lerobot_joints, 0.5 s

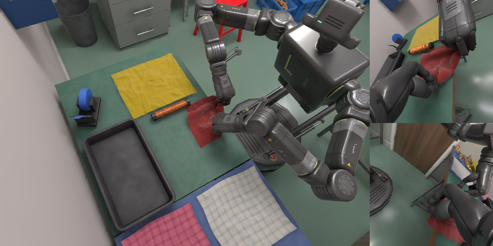R joints 101 48 -76 118 105 -66 -23, 436 -80 808, 0 0 -100, -1 100 0, 0, tips 16 46 122, 24 49 125, 6 55 128, -10 43 56, -22 42 51. L joints 100 36 -70 107 81 -70 13, 533 41 829, 0 0 -100, -55 84 0, 0, tips 18 -36 125, 21 -50 126, 7 -45 124, -10 -43 56, -22 -42 51. Torso joints 110. Base. Camera 892 291 1644, -27 -37 -89, -87 48 7
{"right_j1.pos": 100.8, "right_j2.pos": 48.2, "right_j3.pos": -75.6, "right_j4.pos": 117.5, "right_j5.pos": 105.0, "right_j6.pos": -66.2, "right_j7.pos": -23.3, "right_grip.pos": 0, "right_thumb_x.pos": 15.9, "right_thumb_y.pos": 46.1, "right_thumb_z.pos": 122.0, "right_index_x.pos": 24.2, "right_index_y.pos": 48.5, "right_index_z.pos": 125.1, "right_middle_x.pos": 6.0, "right_middle_y.pos": 54.7, "right_middle_z.pos": 127.7, "right_ring_x.pos": -10.2, "right_ring_y.pos": 42.9, "right_ring_z.pos": 56.0, "right_little_x.pos": -21.8, "right_little_y.pos": 41.6, "right_little_z.pos": 50.9, "left_j1.pos": 99.8, "left_j2.pos": 36.2, "left_j3.pos": -70.5, "left_j4.pos": 106.9, "left_j5.pos": 80.6, "left_j6.pos": -70.3, "left_j7.pos": 13.2, "left_grip.pos": 0, "left_thumb_x.pos": 18.2, "left_thumb_y.pos": -36.2, "left_thumb_z.pos": 124.6, "left_index_x.pos": 21.0, "left_index_y.pos": -50.3, "left_index_z.pos": 125.6, "left_middle_x.pos": 7.0, "left_middle_y.pos": -44.9, "left_middle_z.pos": 124.0, "left_ring_x.pos": -9.8, "left_ring_y.pos": -42.8, "left_ring_z.pos": 56.2, "left_little_x.pos": -21.6, "left_little_y.pos": -41.5, "left_little_z.pos": 51.3, "t1.pos": 109.6, "forward.pos": 0.0, "left.pos": 0.0, "turn_left.pos": 0.0}

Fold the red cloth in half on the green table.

{"right_j1.pos": 101.7, "right_j2.pos": 48.8, "right_j3.pos": -76.9, "right_j4.pos": 119.0, "right_j5.pos": 105.1, "right_j6.pos": -65.2, "right_j7.pos": -22.5, "right_grip.pos": 0, "right_thumb_x.pos": 18.9, "right_thumb_y.pos": 69.0, "right_thumb_z.pos": 109.9, "right_index_x.pos": 18.6, "right_index_y.pos": 33.2, "right_index_z.pos": 117.6, "right_middle_x.pos": 5.2, "right_middle_y.pos": 36.8, "right_middle_z.pos": 116.7, "right_ring_x.pos": -10.3, "right_ring_y.pos": 43.3, "right_ring_z.pos": 56.3, "right_little_x.pos": -21.4, "right_little_y.pos": 41.7, "right_little_z.pos": 50.9, "left_j1.pos": 99.7, "left_j2.pos": 36.6, "left_j3.pos": -70.4, "left_j4.pos": 108.0, "left_j5.pos": 80.6, "left_j6.pos": -70.5, "left_j7.pos": 13.8, "left_grip.pos": 0, "left_thumb_x.pos": 17.9, "left_thumb_y.pos": -58.4, "left_thumb_z.pos": 116.0, "left_index_x.pos": 19.8, "left_index_y.pos": -37.2, "left_index_z.pos": 120.4, "left_middle_x.pos": 4.6, "left_middle_y.pos": -37.8, "left_middle_z.pos": 120.1, "left_ring_x.pos": -9.8, "left_ring_y.pos": -43.0, "left_ring_z.pos": 55.9, "left_little_x.pos": -21.2, "left_little_y.pos": -41.5, "left_little_z.pos": 51.4, "t1.pos": 109.9, "forward.pos": -0.1, "left.pos": 0.0, "turn_left.pos": 0.0}
